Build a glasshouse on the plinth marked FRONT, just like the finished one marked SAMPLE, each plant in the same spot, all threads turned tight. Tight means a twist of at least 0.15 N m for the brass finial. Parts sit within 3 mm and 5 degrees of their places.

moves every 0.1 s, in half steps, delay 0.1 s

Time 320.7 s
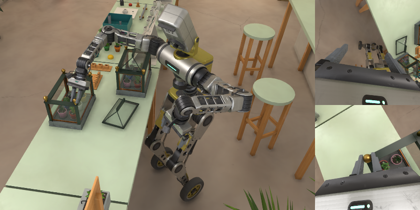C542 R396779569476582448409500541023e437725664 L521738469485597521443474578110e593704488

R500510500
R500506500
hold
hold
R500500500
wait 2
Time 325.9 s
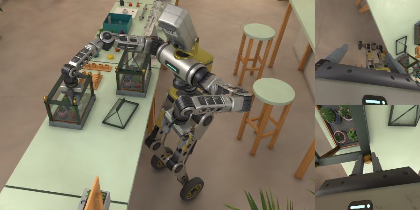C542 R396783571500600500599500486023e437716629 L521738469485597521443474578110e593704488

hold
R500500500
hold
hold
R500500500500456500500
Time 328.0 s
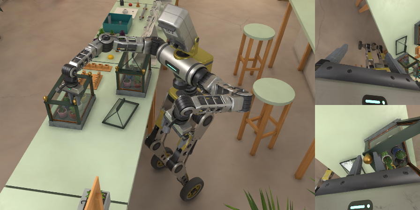C542 R397783571500600500407500537033e436721631 L521738469485597521443474578110e593704488

R500502500500394500500
R500500500500394500500
R499500502500396500500
R500500500500396500500
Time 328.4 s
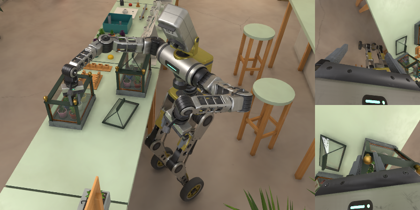C542 R397783571499600500409500459033e436723632 L521738469485597521443474578110e593704488

R500500500500394500500e499498497
R500500500501394498500
R498500499500394500500
R500502500500394500500
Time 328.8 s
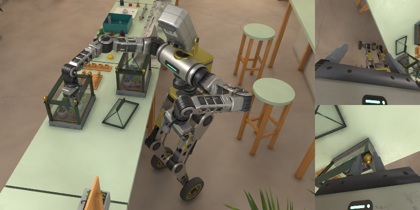C542 R397783571500600500465500406033e436723632 L521738469485597521443474578110e593704488

R500500500502394501500
R500498500500396500500
R501500498500402500500
R500500500500438500500
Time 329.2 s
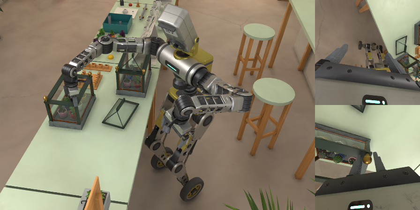C542 R397783571500600500543500410033e435725632 L521738469485597521443474578110e593704488

hold
hold
R500502500500500500482
hold
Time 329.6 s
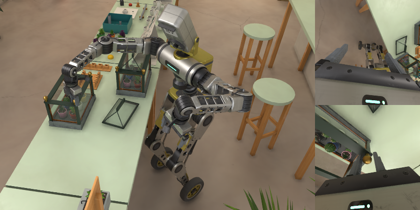C542 R397783571500600500566500425033e435725632 L521738469485597521443474578110e593704488

R500500500
hold
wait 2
R500500500500546500500
R500500500500590500500
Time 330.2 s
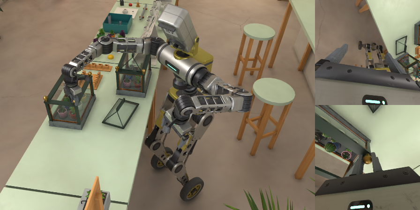C542 R397783571500600500566500425023e435725632 L521738469485597521443474578110e593704488

R500500500500604500500e501490498
R500500500500604500500
R500500500500606500500
R500500500500606500500
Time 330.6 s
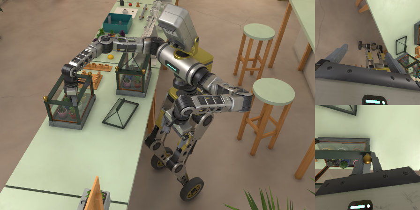C542 R397783571500600500499500400023e435724632 L521738470485597521443474578110e593704488

R500500500500604500500
R500500500500604500500
R500500500500606500500
R500500500500606500500
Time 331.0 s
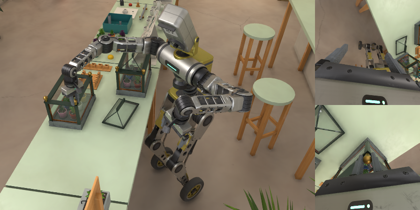C542 R397783571500600500428500430023e436723632 L521738469485597521443474578110e593704488

R500500500500606500500e502488497
R500500500500606500500
R500500500500606500500
R500500500500606500500
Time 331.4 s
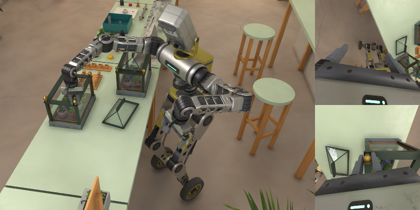C542 R397783571500600500400500503023e436722631 L521738469485597521443474578110e593704488

R500500500500606500500
R500500500500606500500
R500500500500604500500
R500500500500604500500
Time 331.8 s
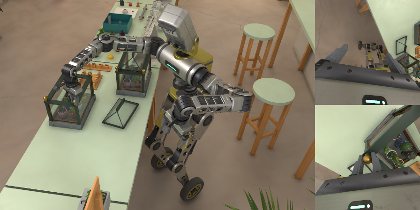C542 R397783571500600500433500574023e436721631 L521738469485597521443474578110e593704488

R500500500500606500500
R500500500500606500500
R500500500500606500500e502490497
R500500500500606500500
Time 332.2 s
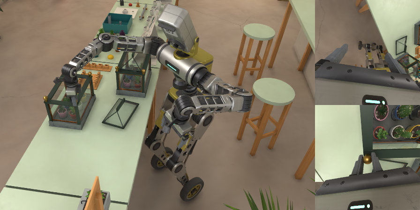C542 R397783571500600500506500600023e436720631 L521738469485597521443474578110e593704488

R500500500500606500500
R500500500500606500500
R500500500500604500500
R500498500500604500500
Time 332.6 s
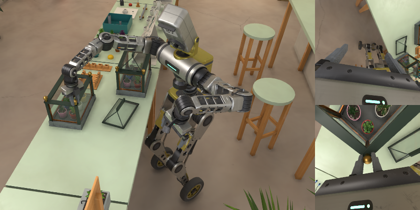C542 R397783571500600500576500565023e437718630 L521738470485597521443474578110e593704488

R500498500500606500500e503488495
R500498500500600500500
R500498500500562500500
R500498500500522500510
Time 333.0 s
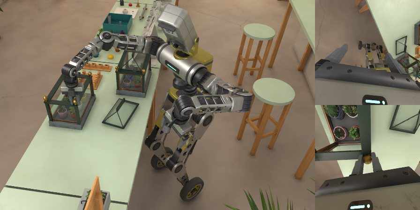C542 R397783571500600500600500493023e437716630 L521738469485597521443474578110e593704488

hold
hold
hold
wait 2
R500502500500454500500
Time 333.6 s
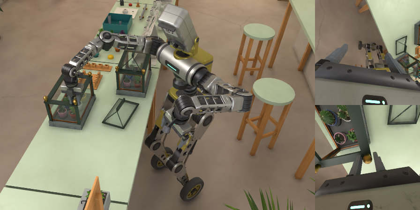C542 R397782571500600500599500484033e437716629 L521738469485597521443474578110e593704488

R500502500500410500500
R499500502500396500500
R500500500500396500500
R500500500500394500500
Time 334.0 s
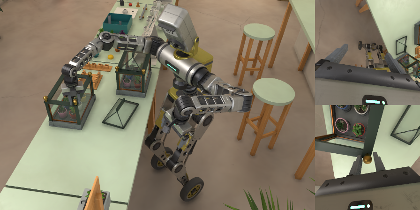C542 R397783571500600500593500536033e437718630 L521738469485597521443474578110e593704488

R500500500500394500500
R500500500500396500500
R500500500500396500500e500500500
R500500500500394500500
